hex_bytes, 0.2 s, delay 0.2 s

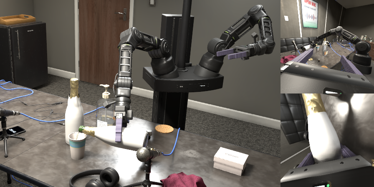R -47 692 1295, 0 76 -65, 16 64 75, 85. L 466 405 1768, -94 17 -28, -26 11 96, 110. Camera 811, 2 34 94, 100 -5 0

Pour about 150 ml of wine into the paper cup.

80180080080080080052A800800800800800800000
